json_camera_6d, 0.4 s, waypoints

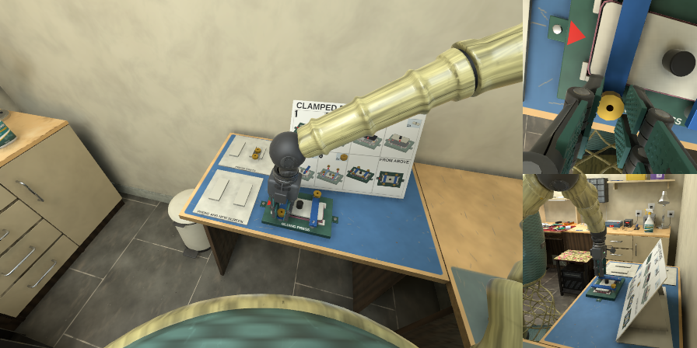R 62 108 671, 0 70 72, 95 22 -21, 23. Base. Head 0 46. Camera 622, 0 -70 -72
{"arm": {"position": [0.062, 0.108, 0.671], "rotation": [0.304, -0.682, 0.665, 0.953, 0.215, -0.214], "gripper": 0.023}, "base": [0.000, 0.000, 0.000], "head": [0.000, 0.798]}

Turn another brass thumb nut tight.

{"arm": {"position": [0.062, 0.108, 0.670], "rotation": [0.917, -0.289, 0.275, 0.399, 0.652, -0.645], "gripper": 0.013}, "base": [0.000, 0.000, 0.000], "head": [0.000, 0.798]}
